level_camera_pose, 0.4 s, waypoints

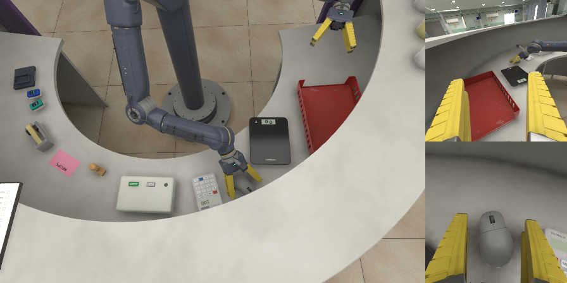R 79 1059 209, 40 62 -67, -86 0 -51, 101. L 415 831 704, -30 16 -94, -95 3 31, 110. Camera 1840, -5 93 36, 100 5 0
R520765302540562433414500449101 L604708426470516406405503531110

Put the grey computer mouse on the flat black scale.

R520765302540562432414500449061
